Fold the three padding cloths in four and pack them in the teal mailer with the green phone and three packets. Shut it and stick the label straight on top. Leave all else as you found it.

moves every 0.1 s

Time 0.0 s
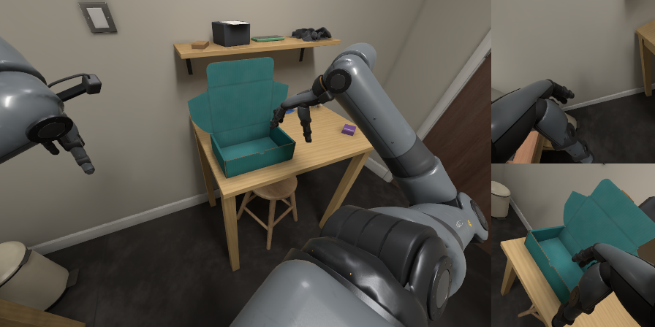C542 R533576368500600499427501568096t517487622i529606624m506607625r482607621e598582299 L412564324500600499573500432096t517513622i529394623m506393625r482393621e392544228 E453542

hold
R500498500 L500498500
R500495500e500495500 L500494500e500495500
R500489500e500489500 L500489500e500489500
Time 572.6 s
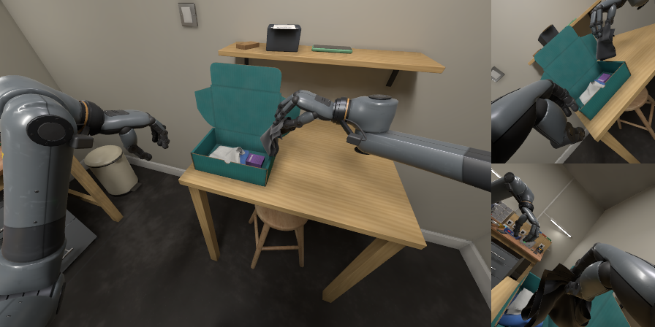C542 R524567364436571529435430528000t516536625i524552625m506551626r487548621e620549268 L442574341512598518445521419032t517477623i526429625m506429625r485429621e403604268 E500542

B511501544
B507500529
R502499499 L502499499 B503500512
R503499498 L503498499
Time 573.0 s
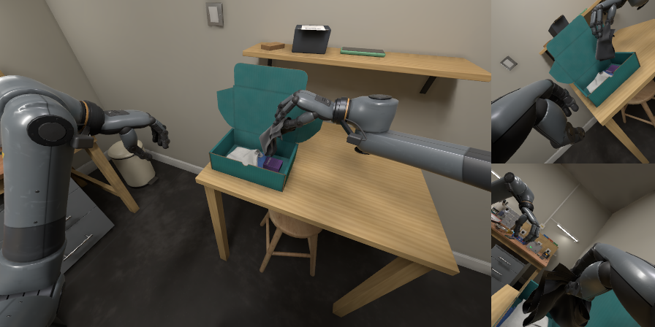C542 R525567364436571529435430528000t516536625i524552625m506551626r487548621e619549272 L443574341512598518445521419032t517477623i526429625m506429625r485429621e402604266 E500542

hold
hold
L499501500499500500500
hold
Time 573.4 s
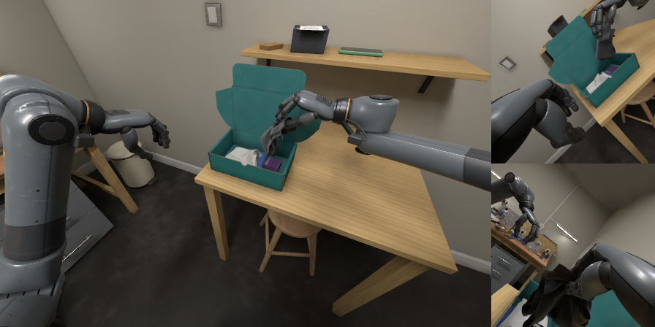C542 R525567364436571529435430528000t516536625i524552625m506551626r487548621e619549272 L443574341512598517445521419032t517477623i526429625m506429625r485429621e401604267 E500542

hold
hold
hold
hold
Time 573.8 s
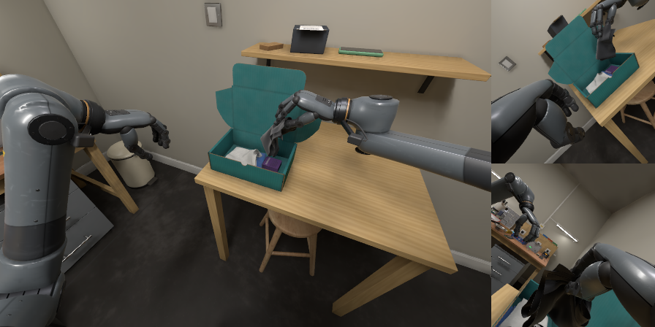C542 R525567364436571529435430528000t516536625i524552625m506551626r487548621e619549272 L443574341512598517445521419032t517477623i526429625m506429625r485429621e401604267 E500542

R496500502
R493500504
R490501506500499501500
R489501506
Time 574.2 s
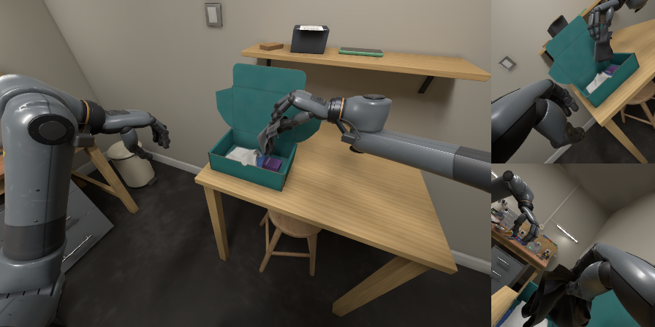C542 R521568365435570528435429528000t516536625i524552625m506551626r487548621e618550274 L443574341512598517445521419032t517477623i526429625m506429625r485429621e401604267 E500542

R488502507501499501500
R486503508501499502500
R485503509
R484504509501500502500
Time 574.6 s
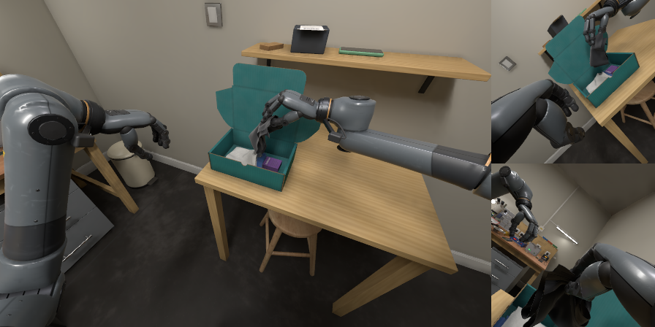C542 R515569369433569528437427526000t516536625i524552625m506551626r487548621e614553280 L443574341512598517445521419032t517477623i526429625m506429625r485429621e401604267 E500542

R483505509501499502500
R484505509 L501500500
R483505510501499501500
R482506510501499502500
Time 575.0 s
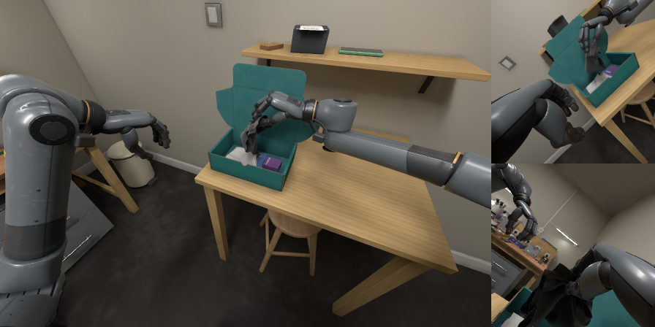C542 R507571373431567528438426524000t516536625i524552625m506551626r487548621e609557286 L443574341512598517445521419032t517477623i526429625m506429625r485429621e401604267 E500542

R480507510500498502500 L499500500
R480508510500498501500
R480509510501498501500
R482509510501498501500
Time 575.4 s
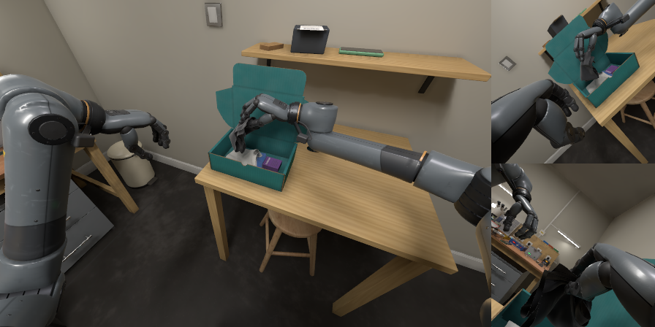C542 R499575378429565526439424522000t516536625i524552625m506551626r487548621e602561292 L443574341512598517445521419032t517477623i526429625m506429625r485429621e401604267 E500542

R486510508500498501500
R489511506500498501500
R492512504
R494513503
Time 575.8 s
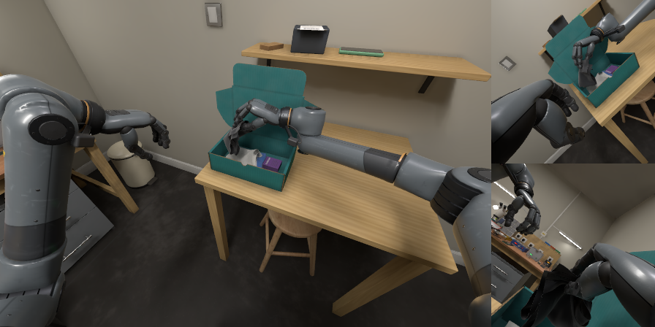C542 R494580380427565524439424521000t516536625i524552625m506551626r487548621e596564296 L443574341512598517445521419032t517477623i526429625m506429625r485429621e401604267 E500542

R496513502501500500500
R497513501
R499512501
R500510500
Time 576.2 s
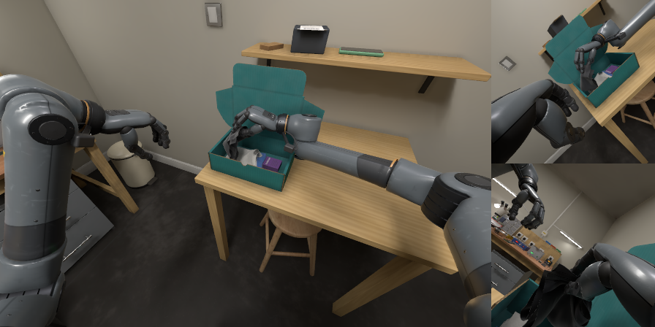C542 R493586381427564524439423520000t516536625i524552625m506551626r487548621e595568297 L443574341512598517445521419032t517477623i526429625m506429625r485429621e401604267 E500542

R500506500
hold
hold
hold
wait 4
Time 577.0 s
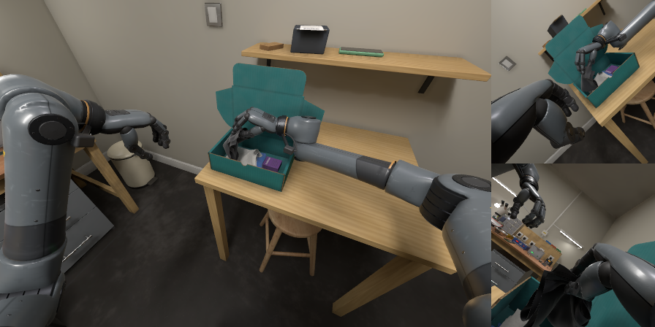C542 R493586381427564524439423520000t516536625i524552625m506551626r487548621e594569296 L443574341512598517445521419032t517477623i526429625m506429625r485429621e401604267 E500542

R502501499499499499500
R504502498499499498500
R505503497499500498500
R506505497499500497500
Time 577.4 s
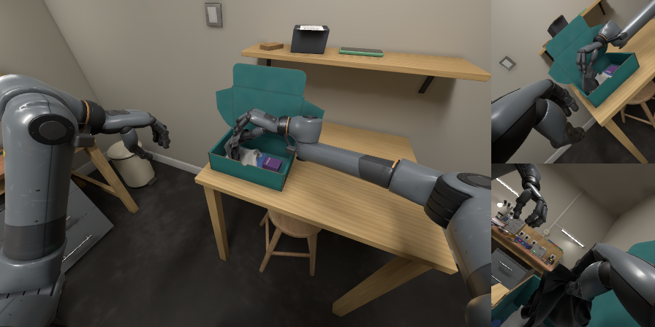C542 R495588380429567523437425521000t516536625i524552625m506551626r487548621e595568296 L443574341512598517445521419032t517477623i526429625m506429625r485429621e401604267 E500542

R507506497499500496500
R508506497499500496500
R508507496498500496500
R508508496498500496500
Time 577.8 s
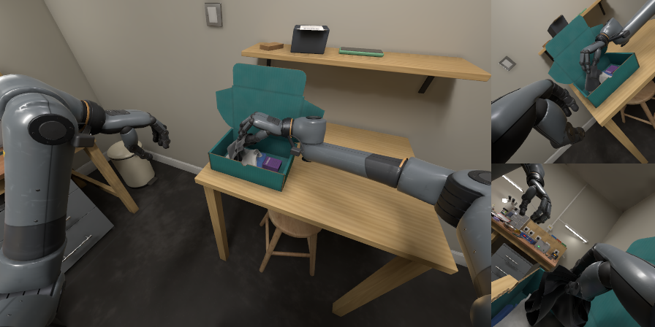C542 R498591378433571521432430522000t516536625i524552625m506551626r487548621e598565295 L443574341512598517445521419032t517477623i526429625m506429625r485429621e401604267 E500542

R508509496499500495500
R508509496499500494500
R508508496498501494500
R508508496497501494500
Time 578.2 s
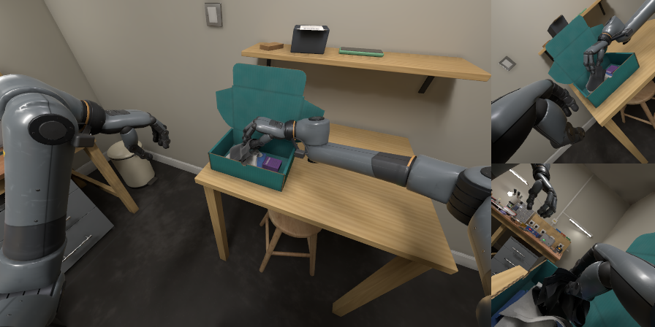C542 R502595377440577520427436525000t516536625i524552625m506551626r487548621e600562294 L443574341512598517445521419032t517477623i526429625m506429625r485429621e401604267 E500542

R509508496497500493500
R508507496498500493500
R508506496498501493500
R508507496498501493500
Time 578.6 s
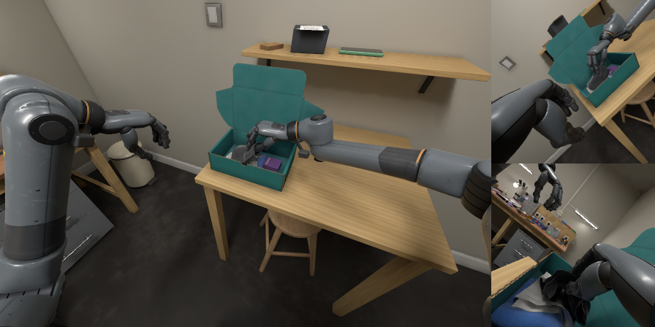C542 R506598375448584518421445527000t516536625i524552625m506551626r487548621e601556293 L443574341512598517445521419032t517477623i526429625m506429625r485429621e401604267 E500542

R507506496498501494500
R506505497498501494500
R506505497498501494500
R505504498498500494500
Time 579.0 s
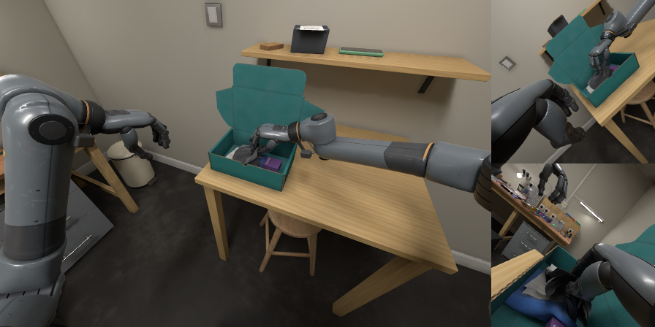C542 R509601373456588516417453530000t516536625i524552625m506551626r487548621e602552293 L443574341512598517445521419032t517477623i526429625m506429625r485429621e401604267 E500542

R505504498498500495500
R504503498498501496500
hold
hold
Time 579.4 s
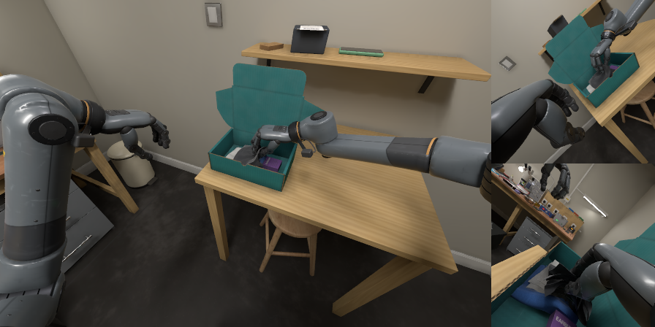C542 R510602373461591515415458531000t516536625i524552625m506551626r487548621e602548293 L443574341512598517445521419032t517477623i526429625m506429625r485429621e401604267 E500542

hold
R499499500m500487494
R498499500t504527489i499488495m500493496r500504501
R498499501t502508496i500502499m500505498r499511501
R498499501t501491499i501514500m500514499r498523502
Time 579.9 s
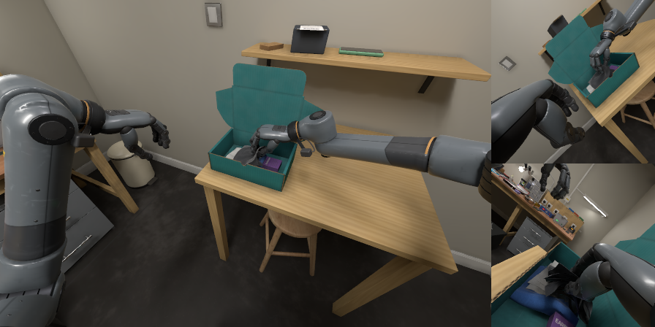C542 R510602373461591515415458531001t516538624i524555625m506555625r487555621e601548293 L443574341512598517445521419032t517477623i526429625m506429625r485429621e401604267 E500542

R498499500t501486499i501515500m500516499r498518501
R498500500t500484500i502516499m500513499r499509499
R498500501t500492500i501508499m500507499r500503498
R498499501t500498500i500503500m500502500r500501499
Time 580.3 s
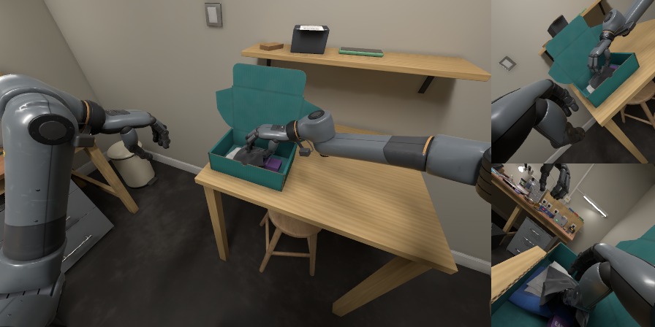C542 R509602373461591515415458531031t517523623i526571624m506570624r485569621e601548294 L443574341512598517445521419032t517477623i526429625m506429625r485429621e401604267 E500542

R498499500i500499500
R498499500t500498500i500501500m500502500r500503500
R501500499500500499500i500502500
R505501497499500498500
